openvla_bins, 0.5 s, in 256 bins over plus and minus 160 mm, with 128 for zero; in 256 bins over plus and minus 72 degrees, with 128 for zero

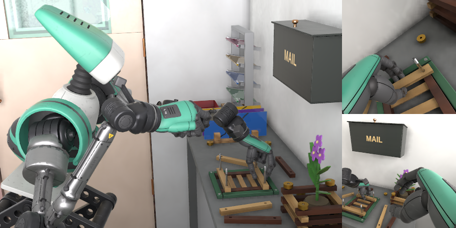R 47 35 1075, 34 48 81, 88 -45 -10, 32, tips 15 23 124, 24 70 125, 6 70 125, -10 40 66, -21 39 60. L 279 191 1427, 3 98 22, -100 5 -5, 16, tips 15 -32 125, 24 -62 126, 6 -63 125, -10 -43 56, -22 -42 51. Base. Camera 641, -4 -96 -29

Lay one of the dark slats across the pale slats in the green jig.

128 128 128 128 128 128 84 128 128 128 128 128 128 128 128 128 128 128 128 128 128 128 128 127 127 128 128 128 81 128 135 128 128 123 128 128 123 128 128 129 130 128 128 130 128 128 128
